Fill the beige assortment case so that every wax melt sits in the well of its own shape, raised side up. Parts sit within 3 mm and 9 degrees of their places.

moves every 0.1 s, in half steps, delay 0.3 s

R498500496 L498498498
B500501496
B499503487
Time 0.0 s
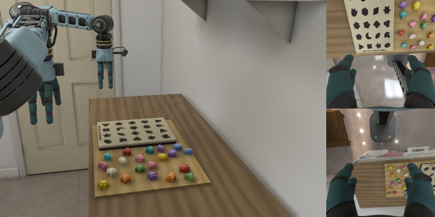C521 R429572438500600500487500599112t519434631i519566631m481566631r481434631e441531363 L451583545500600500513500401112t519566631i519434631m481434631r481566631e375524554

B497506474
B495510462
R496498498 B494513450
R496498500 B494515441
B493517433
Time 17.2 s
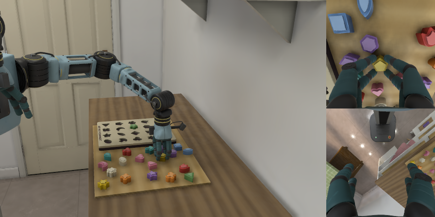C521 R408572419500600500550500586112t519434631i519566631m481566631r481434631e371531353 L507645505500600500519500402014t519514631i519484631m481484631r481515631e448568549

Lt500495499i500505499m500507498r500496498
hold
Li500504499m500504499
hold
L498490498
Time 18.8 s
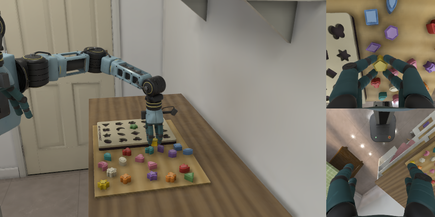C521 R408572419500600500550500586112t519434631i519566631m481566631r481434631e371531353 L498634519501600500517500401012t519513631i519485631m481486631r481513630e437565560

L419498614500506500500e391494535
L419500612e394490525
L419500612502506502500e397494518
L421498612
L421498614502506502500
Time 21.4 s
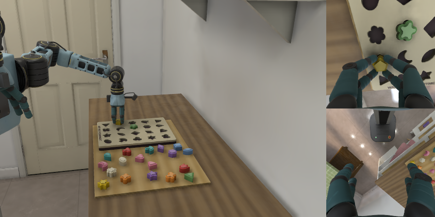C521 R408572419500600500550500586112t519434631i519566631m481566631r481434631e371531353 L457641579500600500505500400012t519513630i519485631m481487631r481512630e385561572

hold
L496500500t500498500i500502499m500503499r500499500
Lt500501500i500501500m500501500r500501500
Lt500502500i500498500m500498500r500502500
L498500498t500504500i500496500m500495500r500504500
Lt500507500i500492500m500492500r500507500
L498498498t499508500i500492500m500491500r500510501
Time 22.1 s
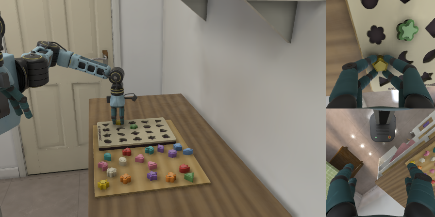C521 R408572419500600500550500586112t519434631i519566631m481566631r481434631e371531353 L457641579500600500505500400013t519514631i519485631m481486631r481512630e385561572

L498490498t499508500i500495500m500491500r500510501
L498480498i500498500m500494500r500508501
L503472492500496500500t500501500i500501500m500499500r500502500e500502500
L512472480500490500500t500499500m500502500r500499500
L531480456500478500500t500498500
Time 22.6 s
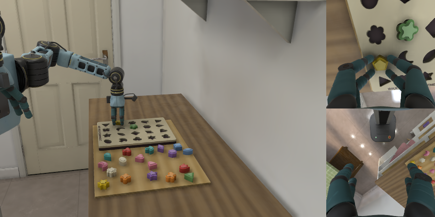C521 R408572419500600500550500586112t519434631i519566631m481566631r481434631e371531353 L457641579500600500505500400029t519522631i519477631m481478631r481521630e385561572

L549490434500464500500t500503500i500496500m500497500r500503500
L566496414500452500500e567506506
L577498400500446500500e581514504
L582498394500442500500
L584498391500440498500
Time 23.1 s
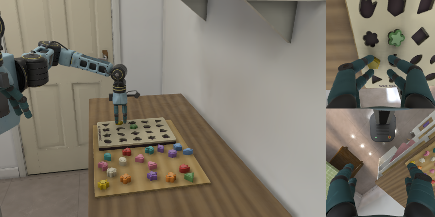C521 R407572419500600500550500586112t519434631i519566631m481566631r481434631e371531353 L462637573500600500517500401029t518523631i519478631m481477631r481523631e388561573

L584498393500440498500
L584498393500440498500
L586498395500440498500
L586498393500440498500
L586498395500440498500
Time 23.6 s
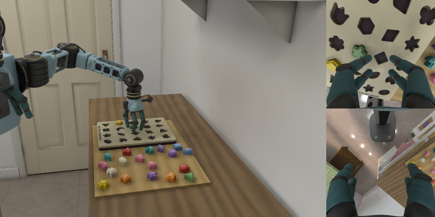C521 R408572419500600500550500586112t519434631i519566631m481566631r481434631e371531353 L480637551500600500556501417037t518526631i519474631m481473631r481526631e409563572

L586498395500440498500
L586500397500440498500
L585504399500442498500
L580508408500446498500e589506419
L569510419500452498500e575502421
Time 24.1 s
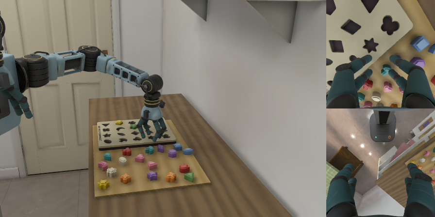C521 R408572419500600500550500586112t519434631i519566631m481566631r481434631e371531353 L499637529499600500586501449037t518526631i519474631m481473631r481526631e433564563

L550508444500466498500
L528508466500478498500
L512504484
hold
hold
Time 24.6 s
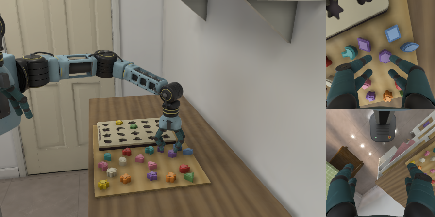C521 R408572418500600500550500586112t519434631i519566631m481566631r481434631e371531353 L516639510499600500599501484037t518526631i519474631m481473631r481526631e451566546

hold
hold
L498510500
L496522500
L496530500
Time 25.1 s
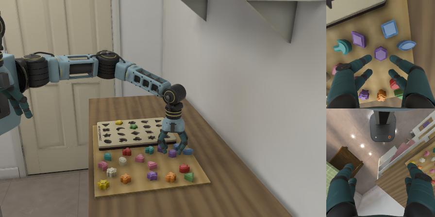C521 R408572419500600500550500586112t519434631i519566631m481566631r481434631e371531353 L518640508500600500599500489037t518526631i519474631m481473631r481526631e452566544

L496526500t500495500i500505500m500505500r500495500
Lt500498500i500501500m500502500r500499500
Lt500496500i500507499m500507499r500493499
Lt500496500i500504500m500504500r500496500
Lm500504500
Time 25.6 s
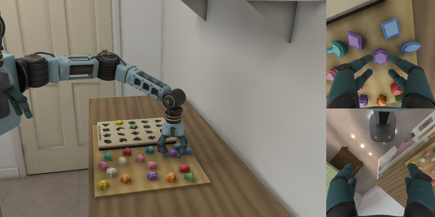C521 R408572419500600500550500586112t519434631i519566631m481566631r481434631e371531353 L518645508500600500599500489033t518525631i519475631m481475631r481525631e453567543

Lt500501501i500498501m500503501r500497501
Lt500502500m500504500r500496500
Li500499500m500504500r500496500
Lt500496499i500505499r500498499
Lt500492498i500510497m500506498r500494498
Lt500496500i500505500m500501500r500498500
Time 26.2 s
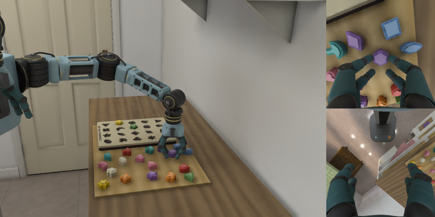C521 R408572419500600500550500586112t519434631i519566631m481566631r481434631e371531353 L517645508500600500599500489031t518524631i519476631m481481631r481519631e453567543

L498490498t500499500i500504499m500503500r500498500
L498476498t500496498i500509497m500506498r500495498
L496460502t500492497i500514495m500511496r500490496
L493446511502496500500
L485446528500490500500t500491498i500513496m500507497r500493498
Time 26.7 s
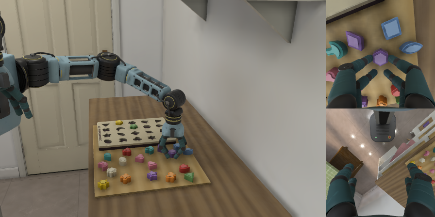C521 R408572419500600500550500586112t519434631i519566631m481566631r481434631e371531353 L517645508500600500599500489029t518522631i519477631m481485630r481515630e453567543

L476460551500482500500
L465476579500472500500
L456488602500464500500
L451494617500460500500
L448498623500458500500
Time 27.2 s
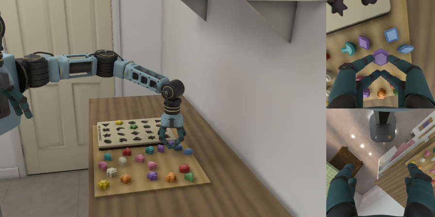C521 R408572418500600500550500586112t519434631i519566631m481566631r481434631e371531353 L516636512500600500600500493027t518522631i519479631m481494627r481507627e449565548

L446500623500456500500
L446498623502456502500
L448498623502458502500
L448498623500458502500
L451502615500462500500e445502525
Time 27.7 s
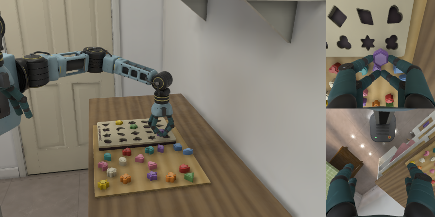C521 R408572419500600500550500586112t519434631i519566631m481566631r481434631e371531353 L506635536501600500597500522027t518522631i519479631m481494627r481507628e435565561

L457508598500466500500e456504517
L468512570502476500500e471504510
L481514541502484500500e486506504
L490514519e496500502
L495512507e502504498
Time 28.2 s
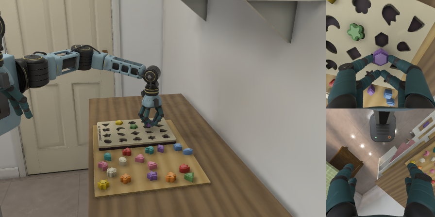C521 R408572419500600500550500586112t519434631i519566631m481566631r481434631e371531353 L496635562500600499587500550027t518522631i519479631m481494627r481507628e421564568

L496508502e504500500
hold
hold
hold
hold
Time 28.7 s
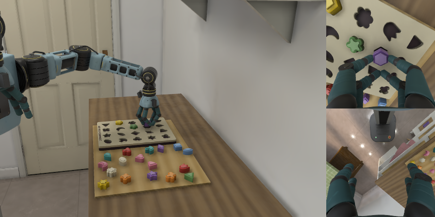C521 R408572418500600500550500586112t519434631i519566631m481566631r481434631e371531353 L494638567500600500583500556027t518522631i519479631m481494627r481507628e419565569

L498500498
L496502498500502500500
L496506498
L496508498
L498510498
L498510498
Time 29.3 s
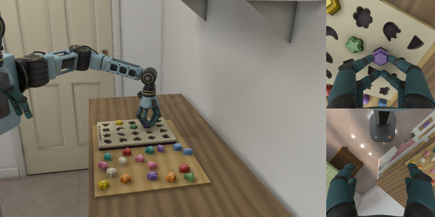C521 R408572419500600500550500586112t519434631i519566631m481566631r481434631e371531353 L494639567500600500583500556027t518522631i519479631m481494627r481507628e419565569

hold
L496502500
L496500500
hold
hold
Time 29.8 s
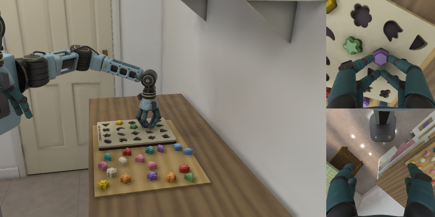C521 R408572419500600500550500586112t519434631i519566631m481566631r481434631e371531353 L494641567500600500583500555027t518522631i519479631m481494627r481507628e420565569

hold
Lt500496499i500507499m500501500r500499500
L498500498t500501500i500501500m500501500r500501500
Lt500502500i500498500m500498500r500502500
L498498500t500504500i500496499m500496500r500504500
L498490500t500504500i500495500m500495500r500505500
L498480498i500496500
L499472490500498500500t500499500i500499500m500488502r500511502
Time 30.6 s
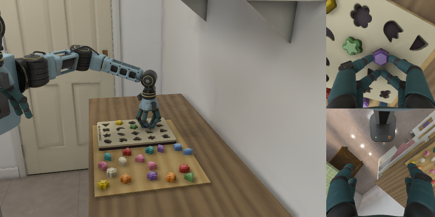C521 R408572419500600500550500586112t519434631i519566631m481566631r481434631e371531353 L494641567500600500583500555030t518523631i519478631m481493628r481508628e420565569

L504472479500494500500t500499500i500501500m500488502r500512502
L513480454500488500500i500501500m500488502r500511502
L522490431500482500500m500494502r500505502
L532496410500476500500t500497499i500505499m500503500r500497500
L534498397500472500500t500498500i500502500m500499501r500501501
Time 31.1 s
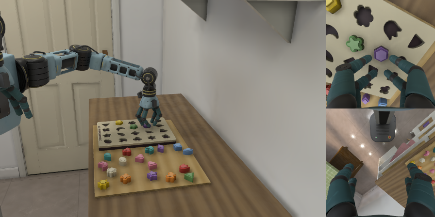C521 R408572419500600500550500586112t519434631i519566631m481566631r481434631e371531353 L494638566500600500583500556036t518526631i519474631m481483629r481518629e420564569

L535498391500470500500t500497500i500505500m500503500r500497500
L535498389500468500500t500501501i500499501m500498501r500502501
L535500389500468500500t500500501i500500501
L535504389498470498500i500499500
L532508397498472498500
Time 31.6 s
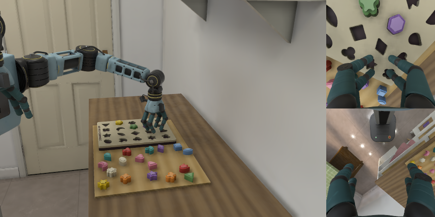C521 R408572419500600500550500586112t519434631i519566631m481566631r481434631e371531353 L501637548499600501572500570031t518523631i519477631m481479630r481522631e428564565

L528510412498476498500m500499500r500501500
L519510437500482500500
L510508463
L504504481
L499500492500498498500
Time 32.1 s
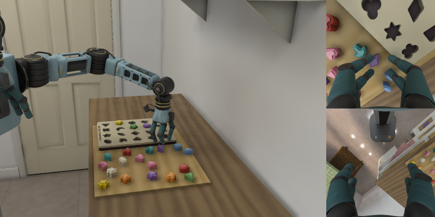C521 R408572419500600500550500586112t519434631i519566631m481566631r481434631e371531353 L509638525500600500555500584031t518524631i519477631m481478631r481523631e441565557

L498498498
hold
hold
L498512500
L498524500
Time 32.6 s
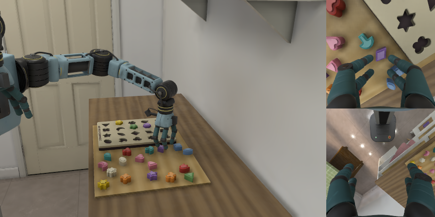C521 R408572419500600500550500586112t519434631i519566631m481566631r481434631e371531353 L510640521500600501551500586031t518524632i519477631m481477631r481523631e444566554

L498528500
L496526498t500493500i500505500m500506500r500494500
Lt500497500i500502500m500502500r500498500
L496504498t500494498i500507498m500508498r500492498
Lt500494499i500504500m500505500r500495500
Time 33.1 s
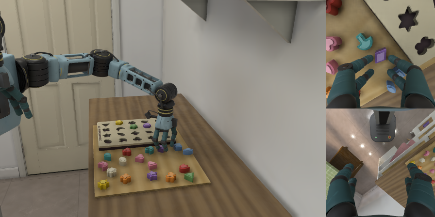C521 R408572419500600500550500586112t519434631i519566631m481566631r481434631e371531353 L511643521500600500551500586031t518524632i519477631m481477631r481523631e444567553

Lt500499500i500501500r500495500
Li500499501m500503501r500497501
Lt500501500m500504500r500496500
Lt500495499i500505499m500504499r500496499
Lt500492498i500511497m500508497r500492497
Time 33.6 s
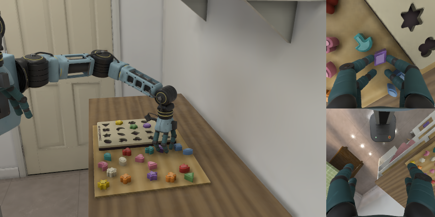C521 R408572419500600500550500586112t519434631i519566631m481566631r481434631e371531353 L510645521500600500551500586023t518518631i519479631m481484631r481516631e445567553

Lm500507497r500493497
Lt500492497i500512496m500507497r500493497
L498490500t500491497i500515495m500506497r500494497
L498476500m500505498r500495498
L496460502500498500500t500491497
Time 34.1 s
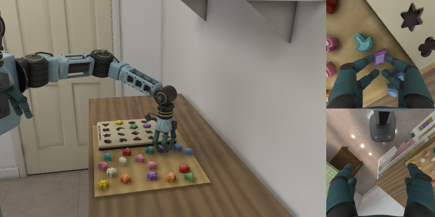C521 R408572419500600500550500586112t519434631i519566631m481566631r481434631e371531353 L511645521500600500551500586021t518517631i519480631m481491629r481509629e445567553

L493446509500496500500i500515495
L489446525498488500500
L480460553500476500500
L473476578500464500500
L466490601500456500500
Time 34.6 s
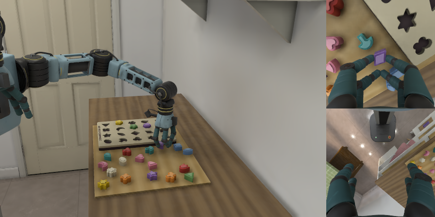C521 R408572419500600500550500586112t519434631i519566631m481566631r481434631e371531353 L510639521500600500550500587020t518516631i519480631m481494628r481506628e443566554

L461496613500450500500
Re500500500 L460498620500448500500e442502537
L463502611500450500500
L467508595500458500500
L474512568502470502500
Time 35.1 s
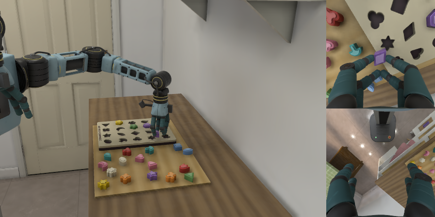C521 R408572419500600500550500586112t519434631i519566631m481566631r481434631e371531353 L505634538500600500526500596020t518516631i519480631m481494628r481506628e434564562

L483514540502482502500
L490514519
L495512507
hold
hold
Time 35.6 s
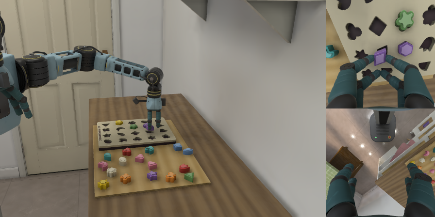C521 R408572419500600500550500586112t519434631i519566631m481566631r481434631e371531353 L499636557500600500498500600020t518516631i519480631m481494628r481506628e425565567

hold
hold
L498500498
L498502498500498500500
L496506500
L496508500
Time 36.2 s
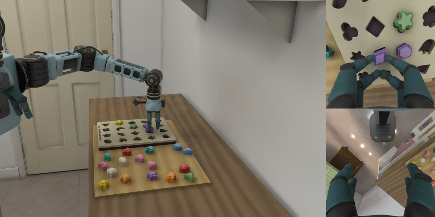C521 R408572419500600500550500586112t519434631i519566631m481566631r481434631e371531353 L499638558499600500497500600020t518516631i519480631m481494628r481506628e425565567

L496510500
L498512498
L498510498
hold
hold
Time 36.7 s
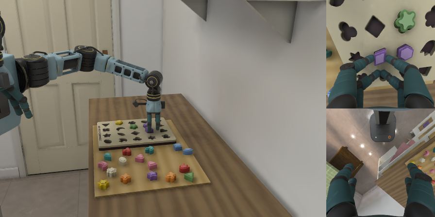C521 R408572419500600500550500586112t519434631i519566631m481566631r481434631e371531353 L499640558499600500496500600020t518516631i519480631m481494628r481506628e425565567

hold
hold
Lt500496499i500508498m500502499r500498499
L498500498t499500500i500499500m500499500r500499500
Lt500502500i500498500m500498500r500502500
L498498500t500504500i500496500m500496500r500504500
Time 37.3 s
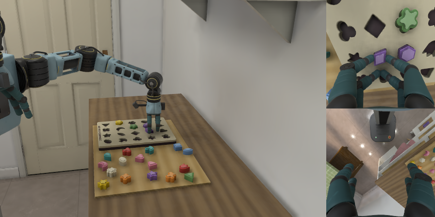C521 R408572419500600500550500586112t519434631i519566631m481566631r481434631e371531353 L499641558499600500496500600020t518516631i519480631m481494628r481506628e426565566

L498490500t501505500i500494500m500491501r500510501
L498480498t500505500m500489502r500512502
L497474488500502500500t500502500i500499500m500490502r500511502
L497472474500506500500i500503500m500493502
L496480448500512500500m500495501r500505501
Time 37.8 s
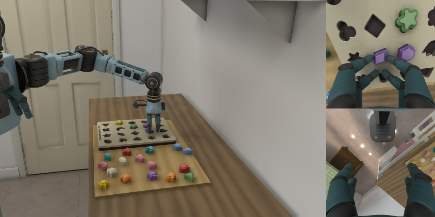C521 R408572419500600500550500586112t519434631i519566631m481566631r481434631e371531353 L499641558499600500496500600030t518521631i519476631m481488629r481512629e426565566

L496488420500516500500t500495500i500506500m500503501r500497501
L498496396500522500500i500506500m500504501r500497501
L498498379500524500500t500495500i500506500
L497498371498526500500t500498499i500504499m500502499r500498499
L495498370498526500500t500494498i500509497m500508497r500492497
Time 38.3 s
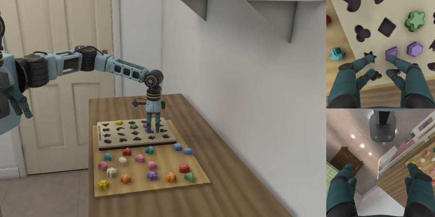C521 R408572419500600500550500586112t519434631i519566631m481566631r481434631e371531353 L499637548499600500503500600026t518521631i519479631m481481631r481520631e426564566

L495498370498528498500t500498499i500503499m500503499r500497499
L495498370498528498500t500496499i500507498m500507498r500493498
L494500368498528498500t500495498i500509497m500509497r500491497
L495504370500526500500t500502501i500497501m500496501r500503501
L496510382500524500500m500494502r500505502e560500445
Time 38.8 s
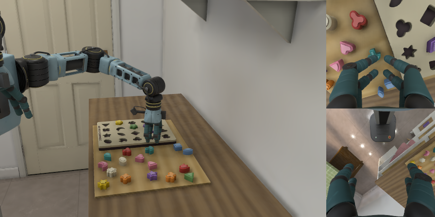C521 R408572419500600500550500586112t519434631i519566631m481566631r481434631e371531353 L499637521500600500523500597012t518515630i519487630m481487630r481514629e435565561

L496512398500522500500e552500447
L495510426498516500500e537498459
L495508454i500498501r500502501
hold
L497500492
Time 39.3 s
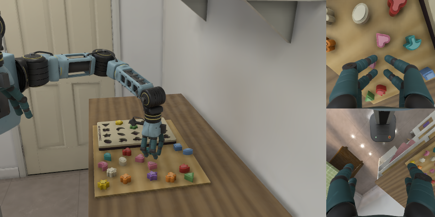C521 R408572418500600500550500586112t519434631i519566631m481566631r481434631e371530353 L498639495500600501540499592015t518516631i519485630m481485631r481515630e447565551

hold
hold
hold
L498512500
L498524500
L498530500
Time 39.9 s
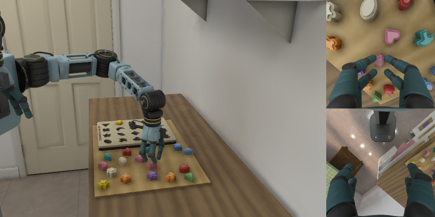C521 R408572419500600500550500586112t519434631i519566631m481566631r481434631e371530353 L498640491499600500542500591017t518516631i519484631m481484631r481516631e450566548

L498526500t500496500i500505500m500504500r500495500
hold
L496504498500500498500t500496500i500505500m500504500r500495500
Lt500496500i500505500m500504500r500495500
Lt500496500i500505500m500504500r500495500
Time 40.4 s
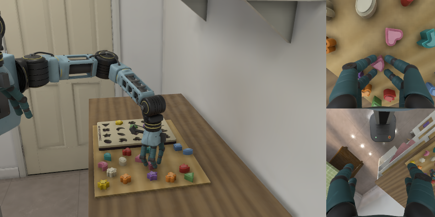C521 R408572419500600500550500586112t519434631i519566631m481566631r481434631e371530353 L498645492499600500542500591014t518515631i519485631m481486631r481515631e450567547

Lt500496500i500505500m500504500r500495500
Lt500499500i500503499m500502499r500497499
Lt500497498i500507496m500507497r500493496
hold
Lt500496498m500506497r500494497
Li500506498
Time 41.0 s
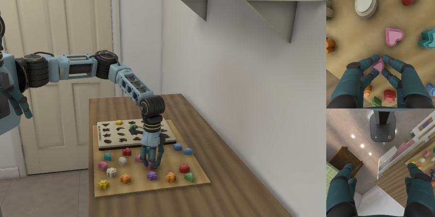C521 R408572419500600500550500586112t519434631i519566631m481566631r481434631e371530353 L498645491500600500542500591005t518511631i519490632m481489631r481510632e450567547

Lm500505498
hold
L498490500
L498476500
L498460502500502500500
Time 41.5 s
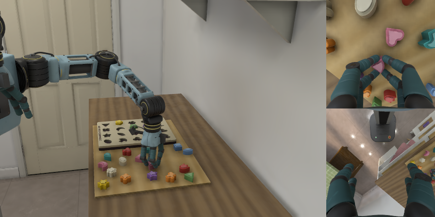C521 R408572419500600500550500586112t519434631i519566631m481566631r481434631e371530353 L498645491500600500542500591004t518510630i519490631m481490630r481509631e450567547

L497446508500506500500
L499448528500516500500
L502460552500530500500
L506476582502546500500
L508488604502558500500
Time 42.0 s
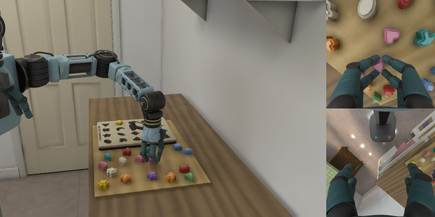C521 R408572419500600500550500586112t519434631i519566631m481566631r481434631e371530353 L498640492500600500543500590004t518510630i519490631m481490631r481509631e449566548

L508496618502566500500
L507498624500570500500
L505498626500572500500
L505498626500572500500
L505498628502572500500
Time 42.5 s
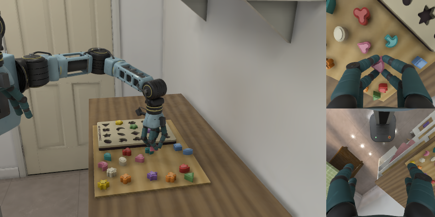C521 R408572419500600500550500586112t519434631i519566631m481566631r481434631e371530353 L500634509500600500570500571004t518510630i519490631m481490631r481509631e441565556

L505498628502572500500
L505498630502572500500
L504498632502570498500e475504511
L504498632502570498500e483504508
L504498634502572498500e492504503
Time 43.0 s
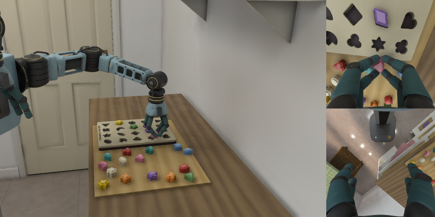C521 R408572419500600500550500586112t519434631i519566631m481566631r481434631e371531353 L502634537499600499597501526004t518510630i519490631m481490631r481509631e432564563

L504498634502572500500e503502496
L504500634502572500500e515502490
L505502624502566498500e524504485
L505506606502556498500
L503510578502542498500
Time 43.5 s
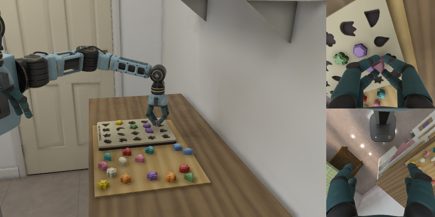C521 R408572419500600500550500586112t519434631i519566631m481566631r481434631e371531353 L503634565499600499596500474004t518510630i519490631m481490631r481509631e428565565

L501514546502526498500
L501514522
L499512508502504500500
L498508502
hold
